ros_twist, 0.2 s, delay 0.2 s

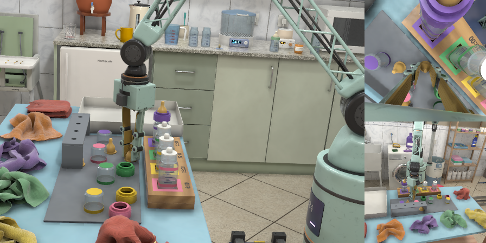R 726 -174 37, 0 0 -100, -65 76 0, 32. Base. Camera 732 1453 683, -10 -95 -31, -99 8 8

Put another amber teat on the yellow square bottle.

twist: {linear: {x: -0.013, y: 0.015, z: 0.165}, angular: {x: 0.00, y: 0.00, z: 0.38}}
gripper: {position: 0.029}
cmd_vel: {linear: {x: 0.000, y: 0.000}, angular: {z: 0.00}}
